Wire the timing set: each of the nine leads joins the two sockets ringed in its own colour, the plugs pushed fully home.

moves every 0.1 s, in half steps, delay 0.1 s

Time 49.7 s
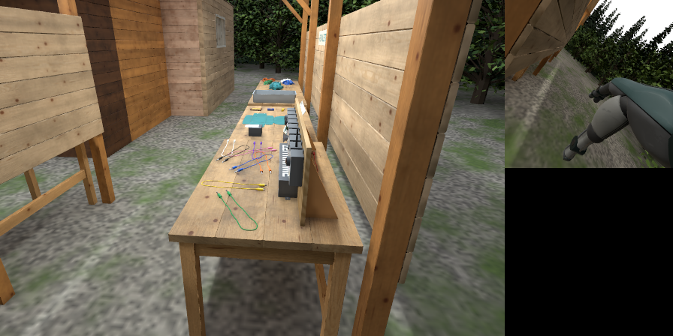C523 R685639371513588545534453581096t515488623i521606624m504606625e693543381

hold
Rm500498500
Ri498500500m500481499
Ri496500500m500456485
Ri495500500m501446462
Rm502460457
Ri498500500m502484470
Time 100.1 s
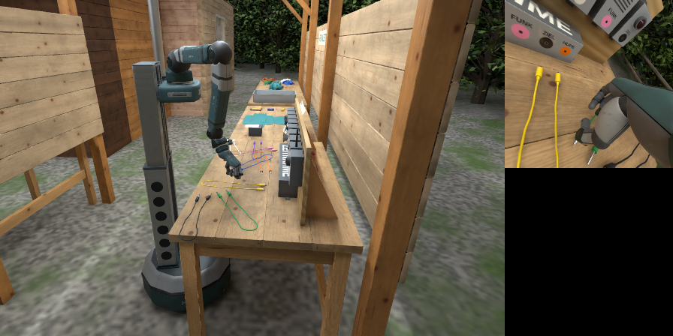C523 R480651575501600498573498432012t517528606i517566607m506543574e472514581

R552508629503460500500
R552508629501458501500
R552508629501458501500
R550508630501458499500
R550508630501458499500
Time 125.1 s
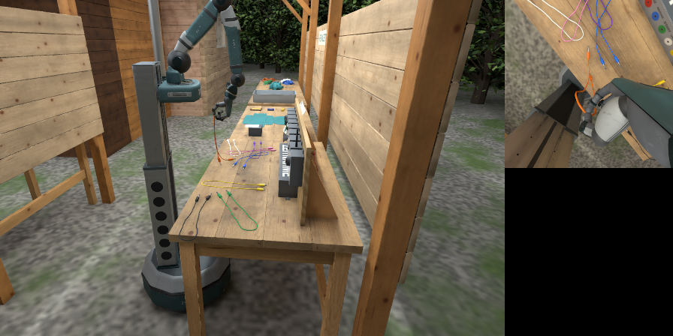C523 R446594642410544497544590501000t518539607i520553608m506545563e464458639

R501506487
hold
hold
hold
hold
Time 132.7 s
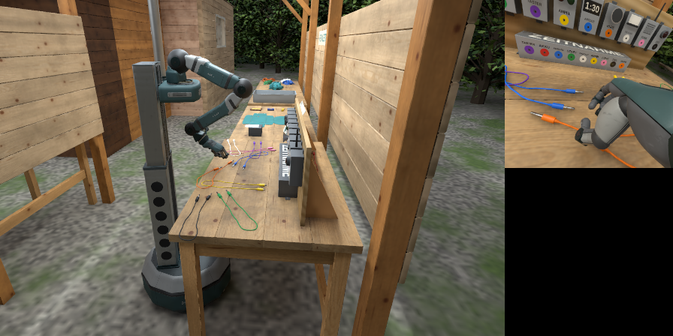C523 R458653644527589537585496447012t517528606i518566607m506543574e488555635

R507510592512460495500
R507510594514460496500
R508510603515460498500
R508510609515462498500
R507512613516464500500
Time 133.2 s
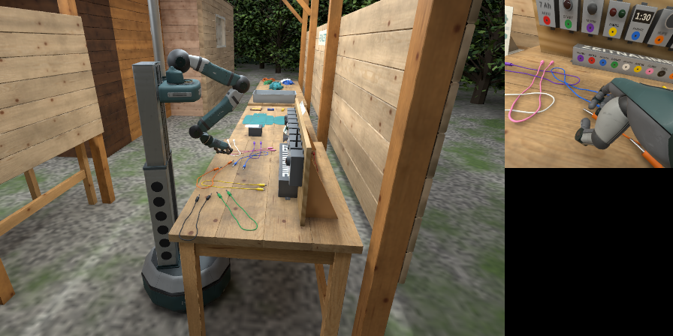C523 R459656670514583555598497480012t517528606i518566607m506543574e482553670

R508512609516470500500
R505508590514478502500
R504506568511486502500
R501502538506492502500
hold
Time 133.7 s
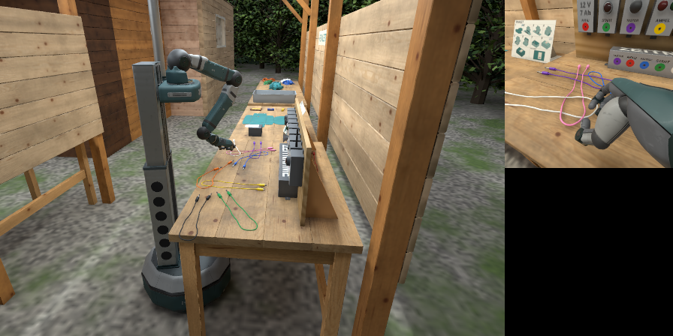C523 R460658691502577564600500497012t517528606i518566607m506543574e472549689

hold
hold
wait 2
R500512518500494500500t500501500i500499500
R498524538500488500500t500504499i500496499m500500499
R496532550500484500500t500501500i500499500m500501500
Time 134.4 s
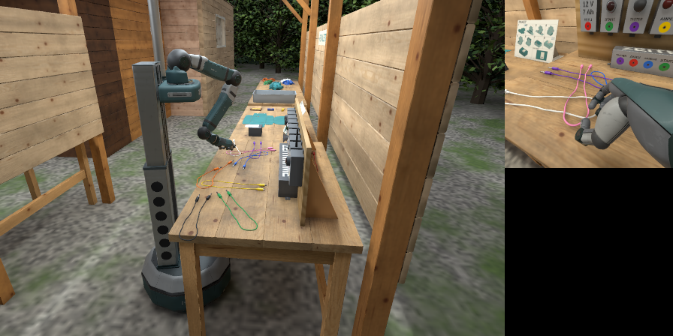C523 R460660694499577564600500501010t517529606i518565607m506543574e470550691

R496530547500486500500t501505499i501495499m500500498
R498528533500490500500t500500501i500499500m500500501
R500526516t500504499i500495499m500500499
R500526506500498500500t500499500i500499500m500500501
R499524501t501504499i501496499m500500499
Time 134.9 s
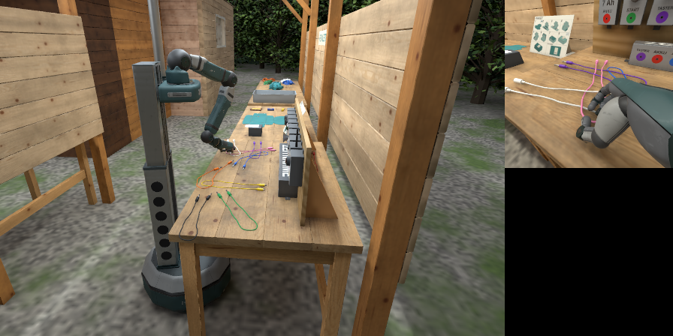C523 R459668702494577564600500509004t518533605i518560606m506543573e465553695

R499514499t500499501i500502501m500500502
Ri499503502
Rt499497501
R500504500t499503501i500497501
hold
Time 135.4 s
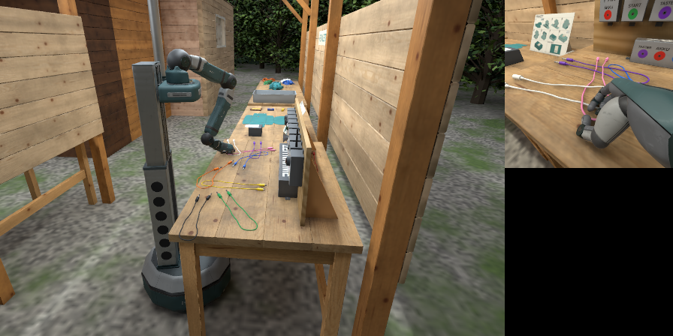C523 R459669702495577564600499509003t519533606i518560607m506543574e465554694

Ri500496501
Rt499503500i500496501
Ri500496500
Rt499502500i500495500
Rt499502500
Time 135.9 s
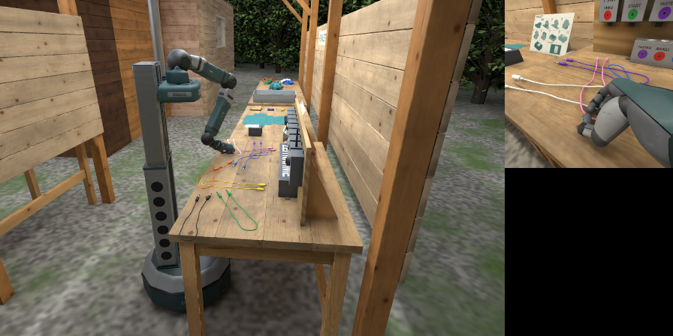C523 R459669702495577564600499509000t519537606i519556607m506543574e465554694

Rt499503500i501496500
Rt499503500i501496500
Rt499504500i501496500
Ri500501500
Rt498504500i499501500
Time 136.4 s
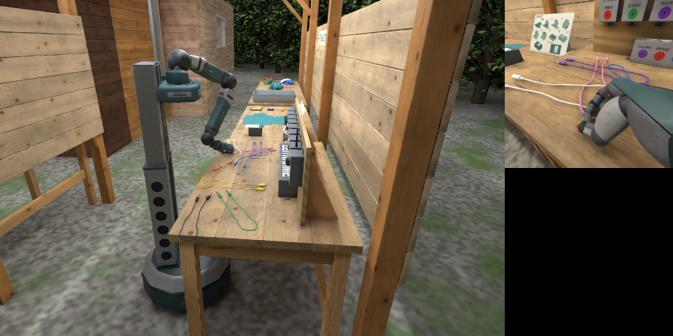C523 R459669702495577564600500509000t519539607i520553608m506543575e465554694

hold
Rt499504500
Rt499504500
Rt499501499i500498499m500500499
Rt500506496i501494496m500500497
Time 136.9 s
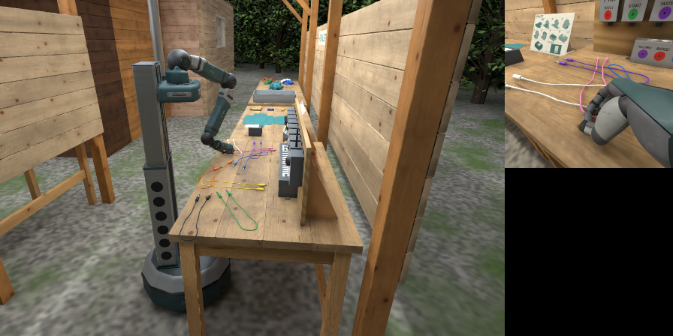C523 R459669702494577564600500509000t519541607i519555608m506543575e465554695

Rt501510494i502490494
Rt501512493i502489494m500500497
Rm500500497
Rm500500497
Rm500500497
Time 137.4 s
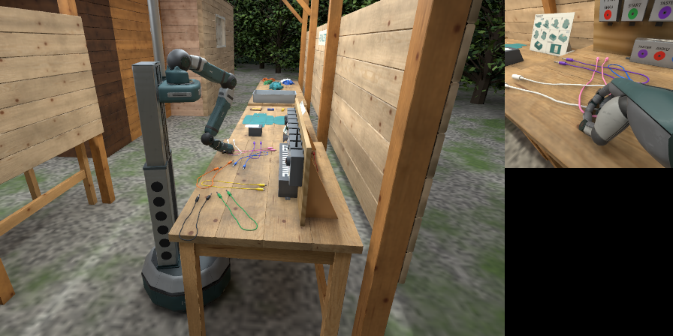C523 R459669702494577564600500509000t519541606i520553608m506544569e465554694

Rm500500497
R501492501m500500497
R506468502497498500500m500500497
R510448504496498499500t500510494i501491494m500500497
R512438505494498498500t499507496i500494496m500500497
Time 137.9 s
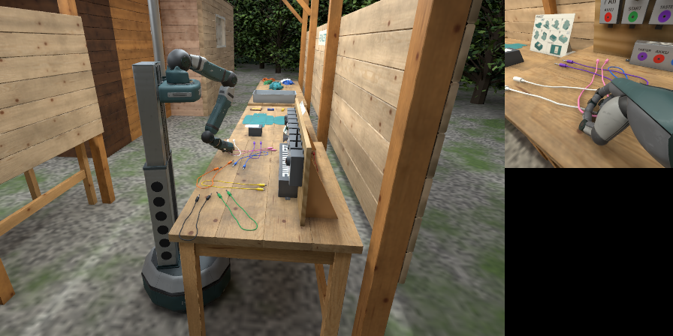C523 R460662702494578562600500510000t518541607i519554608m506544565e466548696

R516434506493498499500t500505497i501495497m500501498
R520426507490496499500
R522422509487494497500m500501499
R522420506487492497500
R523422507487492497500
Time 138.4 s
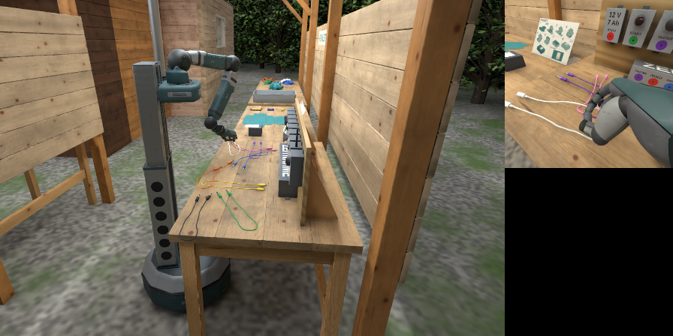C523 R466643703493584553599499514000t519541607i520554608m506545562e471525696

R525422508487492497500
R529424512486490495500
R531424514486490495500
R529426510484490497500
R526430507484490497500
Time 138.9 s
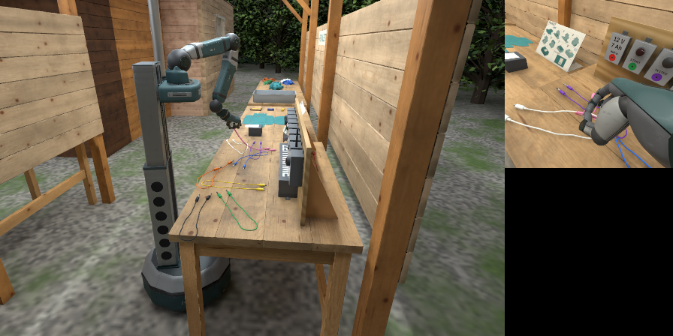C523 R473624705493591541597498523000t519541607i520554608m506545562e469496692

R524432506486490495500
R523434504486490495500
R526436504484488497500
R529438507484488497500
R530438508487488497500
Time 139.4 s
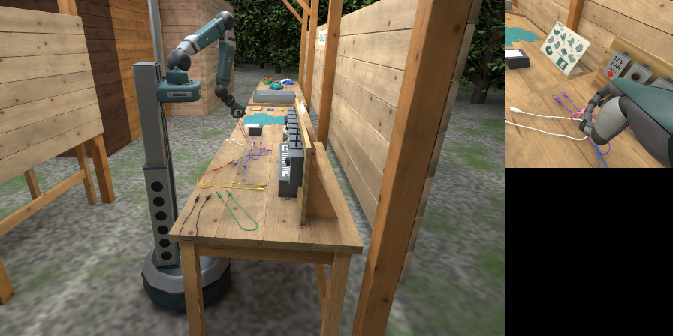C523 R479609706492595530595498532000t519541607i520554608m506545562e461472682

R530440508487488497500
R529440507487488497500
R527442505487488497500
R523446504489490498500
R520450504490492499500
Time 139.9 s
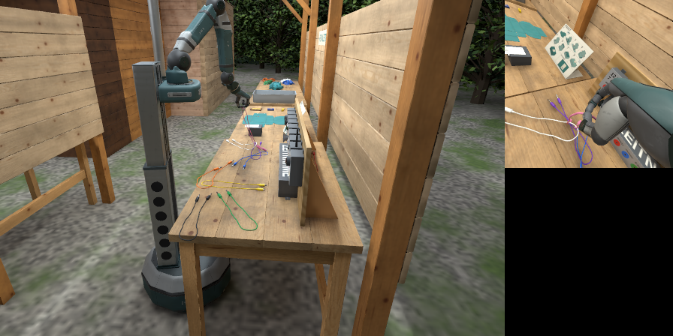C523 R486593707493598517591500542000t519541607i520554608m506545562e451457671

R519452503491492498500
R517452502491492498500
R517452502491492498500
R519454503493492499500
R520454504493492499500
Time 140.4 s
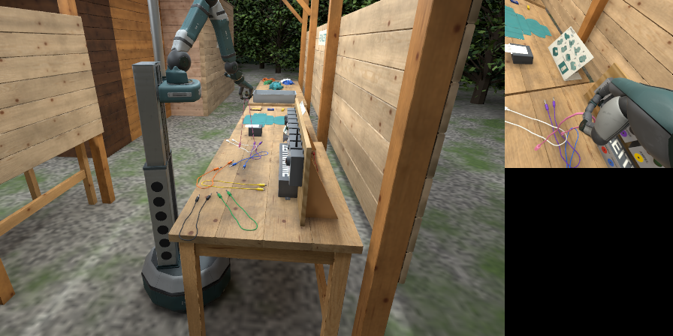C523 R490582708493599510588501548000t519541607i520554608m506545562e442449664

R520456504493492499500
R514466502494494498500
R507484498
R503494500
hold
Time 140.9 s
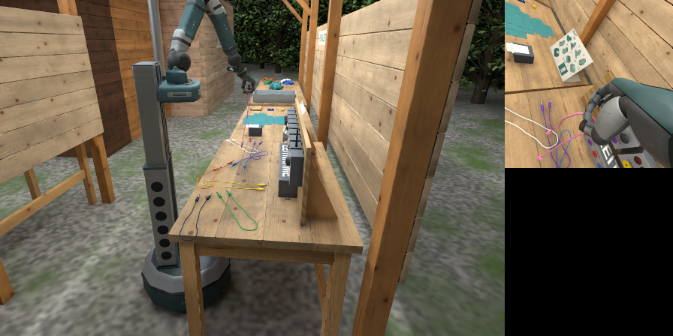C523 R493575708494600506586502551000t519541607i520554608m506545562e438447660

hold
hold
hold
hold
hold
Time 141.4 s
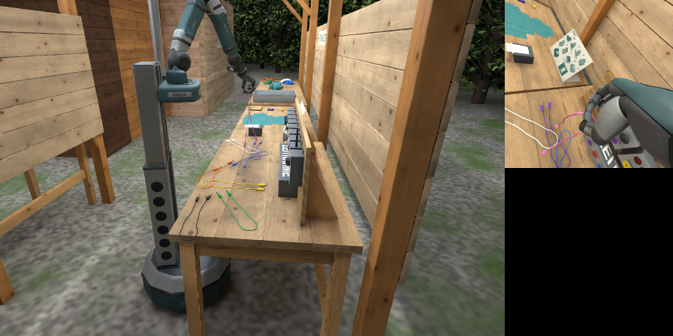C523 R493575708494600506586502551000t519541607i520554608m506545562e438447660

hold
hold
hold
hold
hold
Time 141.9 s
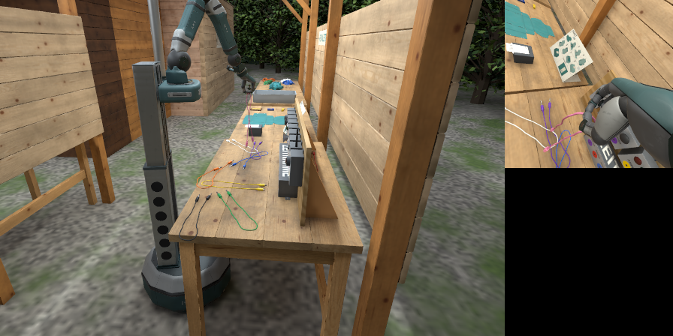C523 R493575708494600506586502551000t519541607i520554608m506545562e438447660

hold
hold
hold
hold
hold
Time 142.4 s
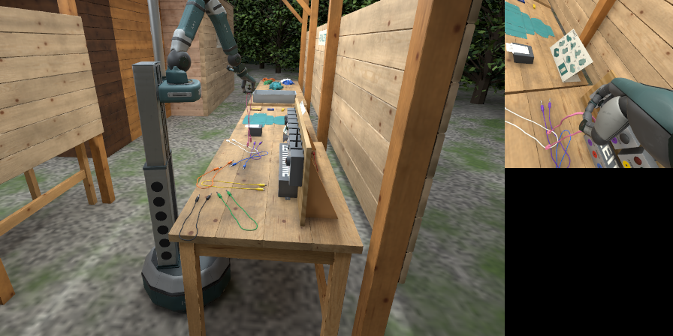C523 R493575708494600506586502551000t519541607i520554608m506545562e438447660

hold
hold
hold
hold
hold
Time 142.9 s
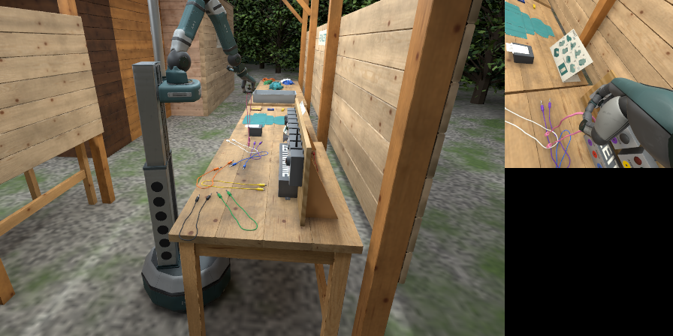C523 R493575708494600506586502551000t519541607i520554608m506545562e438447660

hold
hold
hold
hold
hold
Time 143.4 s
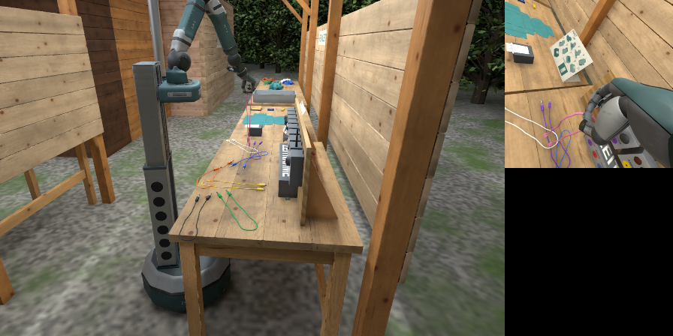C523 R493575708494600506586502551000t519541607i520554608m506545562e438447660

hold
hold
hold
hold
hold
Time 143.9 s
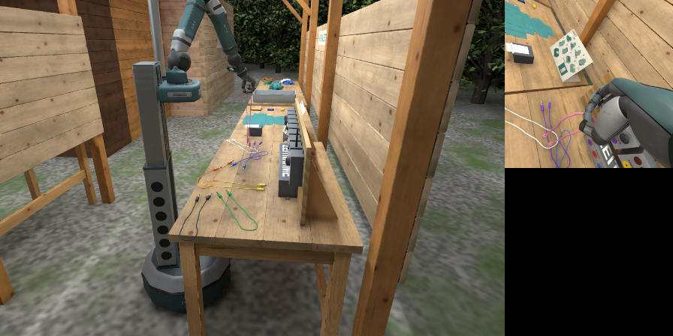C523 R493575708494600506586502551000t519541607i520554608m506545562e438447660

hold
R501500490499502501500
R501500477497504503500
R504498466497506503500
R505498459497508503500
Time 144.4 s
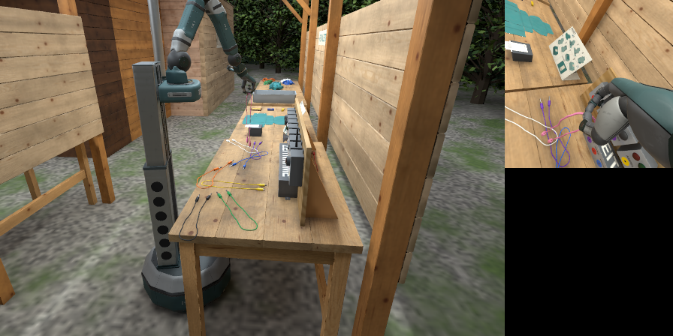C523 R494575705493600505587504549000t519541607i520554608m506545562e438446658

R507498450495510503500
R508496443493510505500
R510496431492514506500
R511496419493518507500t499506496i500494496
R511496406492520509500t500507496i501493496
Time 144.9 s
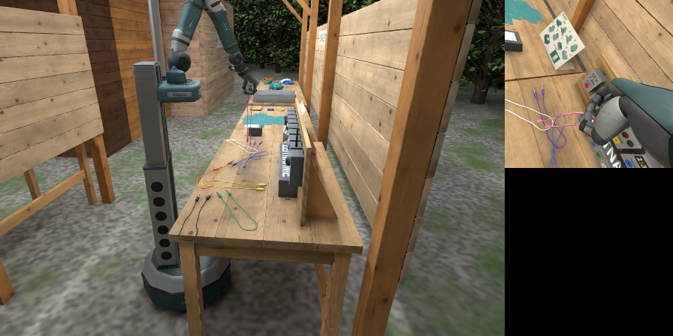C523 R495574689488599501592510539000t519541607i519554608m506545562e436444652

R515496399492522509500t500509495i501492495
R516496391492524509500t500510494i501491494
R514498384492526509500t500511494i501490494
R513496380494528510500t501512493i502489493
R511496379495530509500
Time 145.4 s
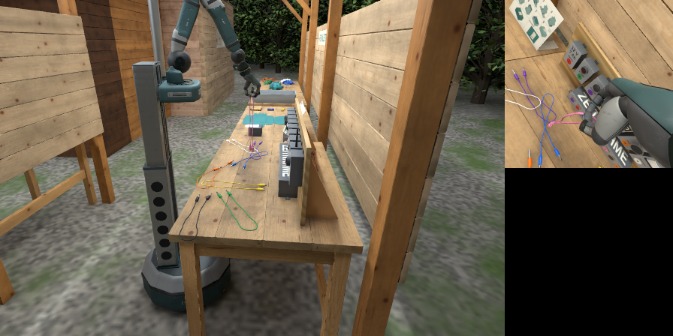C523 R498573660479598500597521514000t519541607i520554608m506545562e434442644

R511496376495530506500
R512496375497530503500
R512496375497532500500t500512492
R511498373497532497500
R512500375497532495500
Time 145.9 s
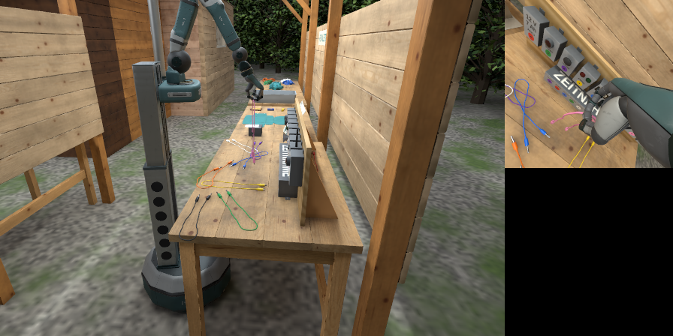C523 R500573634478597504597522490000t520541607i521554608m506545562e434442635

R514500376495532493500
R514502376497530492500
R514502376495530490500
R510504378494528489500
R506504382494526489500
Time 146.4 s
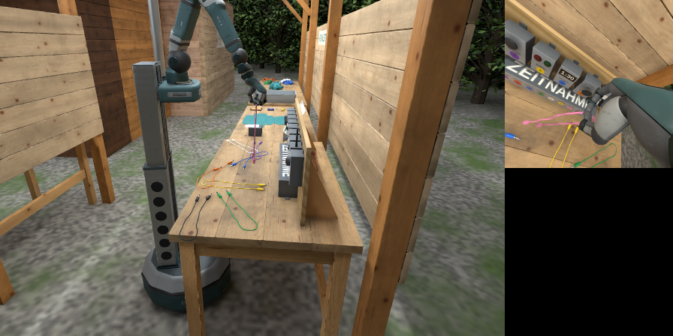C523 R504573605486599506592515463000t520541607i521554608m506545562e438444626

R506504388494524489500
R509506390494522489500
R512508393492522491500
R514510394494520492500
R512510399494518492500
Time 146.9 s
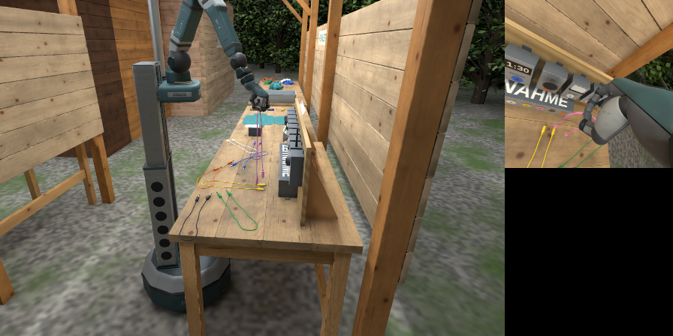C523 R508575576496600503583505444000t520541607i521554608m506545562e442448616

R510512407494516495500
R508512419496512496500
R506512430497510497500
R504510445499508499500
R503508452499508499500t499508495i500491495
